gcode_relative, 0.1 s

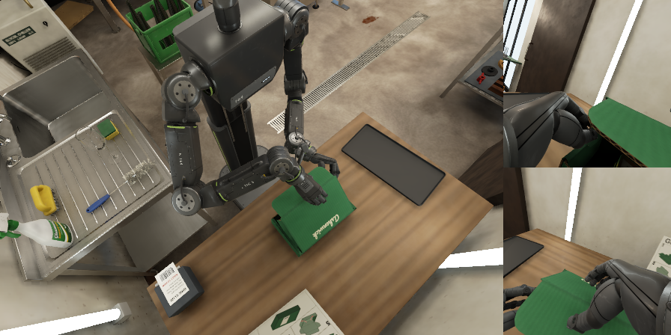R 473 -50 198, 1 40 -91, 100 -8 -3, 60, tips 13 3 105, 17 76 106, 3 76 106, -11 76 103, -23 78 91. L 481 45 116, 83 -43 -37, -53 -82 -24, 0, tips 13 -30 105, 17 -44 106, 3 -40 103, -10 -45 101, -23 -40 92. Base. Camera 584 -332 945, -38 21 -90, 65 75 -10

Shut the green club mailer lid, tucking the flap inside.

T1 G91 G1 X-1.3 Y-0.2 Z-3.0 A-0.1 B-0.3 C0.0 S60.4
